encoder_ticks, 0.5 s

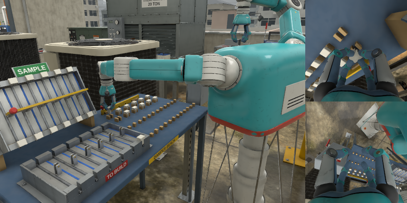R joints 134 74 -81 120 -40 97 166, 271 -197 396, 0 0 -100, 0 100 0, 40, tips 0 -27 123, 26 0 123, 0 26 123, -26 0 123. L joints 75 56 -77 55 -85 80 123, 585 428 65, 1 -1 -100, -35 94 -1, 21, tips 0 16 121, 15 0 121, 0 -18 122, -14 0 120. Torso joints 441. Base. Camera -448 859 488, 77 -54 -34, -57 -82 -1
3572,2895,1123,3409,1589,3152,3937,40,0,-27,123,26,0,123,0,26,123,-26,0,123,2905,2690,1174,2668,1084,2963,3452,21,0,16,121,15,0,121,0,-18,122,-14,0,120,441,0,0,2048

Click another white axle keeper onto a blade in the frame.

3571,2896,1123,3410,1588,3151,3937,40,0,-27,123,27,0,123,0,27,123,-27,0,123,2916,2905,1192,2991,1114,2995,3574,6,0,-17,92,-26,0,77,0,26,73,25,0,80,442,0,0,2048
